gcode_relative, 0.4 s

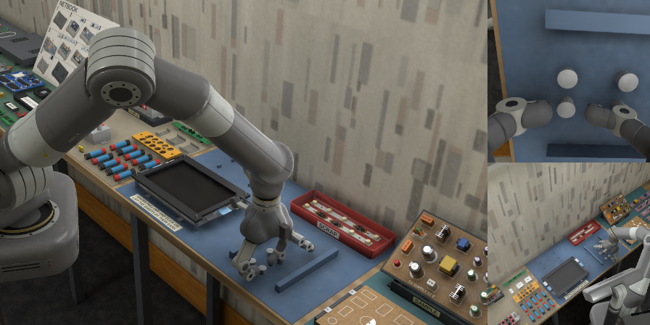R 558 -77 13, 2 1 -100, 88 47 2, 30, tips 0 -28 158, 30 123 159, 0 25 160, -30 124 158. Base. Camera 222 -1080 899, 23 83 -50, 97 -25 3

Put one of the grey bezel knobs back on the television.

G91 G1 X0.0 Y0.0 Z0.0 A0.0 B0.0 C0.0 S16.7
M100 (thumb) 0.0 2.3 -0.8
M100 (middle) 0.0 -5.1 0.0
